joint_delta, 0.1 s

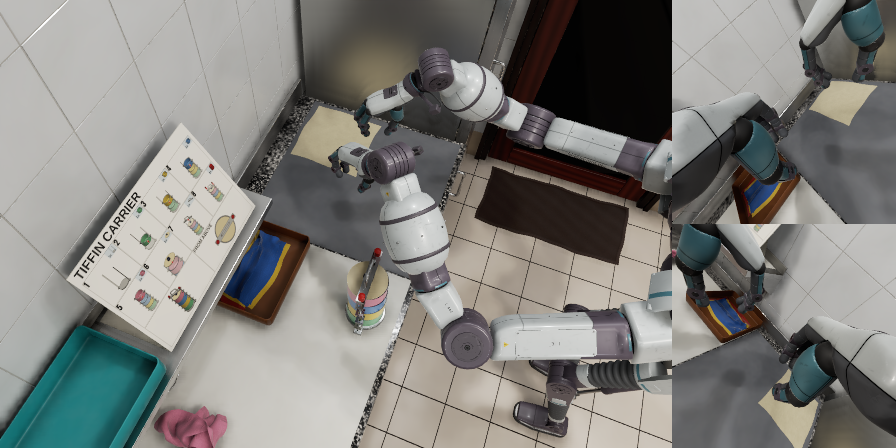R joints 96 18 -33 81 42 -92 10, 915 -84 336, 9 0 -100, 91 40 8, 40, tips 21 28 153, 30 88 154, 6 88 154. L joints 100 25 -42 82 52 -86 13, 913 100 336, 9 0 -100, -91 42 -8, 50, tips 21 -23 153, 30 -93 154, 6 -93 154. Torso joints 445. Base. Camera 614 895 1519, 21 -47 -86, -91 -40 0

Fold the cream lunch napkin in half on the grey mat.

R501498499498499500500501t500500500i500500500m500500500 L499501501499501501498501t500500500 B499492499
